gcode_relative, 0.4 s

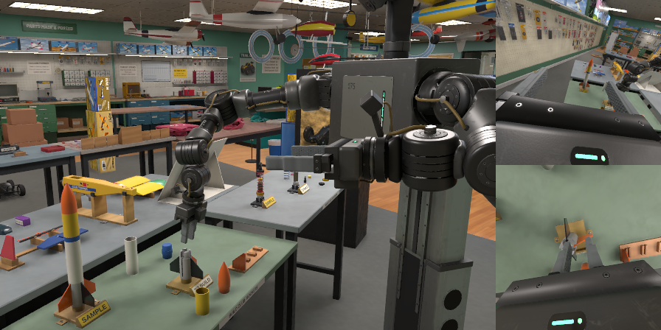R 534 -339 151, 13 -12 -98, -72 -70 -1, 26. L 482 314 537, 74 -67 -7, -67 -74 -4, 110. Base. Camera 747 910 668, -31 -93 -22, -95 32 0

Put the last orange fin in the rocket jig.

T1 G91 G1 X-88.0 Y-5.2 Z-6.1 A0.0 B0.3 C-0.5 S26.3
